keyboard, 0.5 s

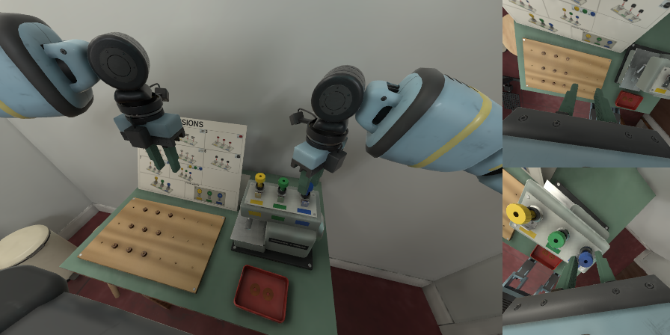R 136 295 272, 0 100 0, 78 0 63, 33. L -197 256 299, 0 100 0, 97 0 -23, 31. Base. Head 13 41. Camera 506, 0 66 75, 100 0 0

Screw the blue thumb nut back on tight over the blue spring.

R> e6 x15
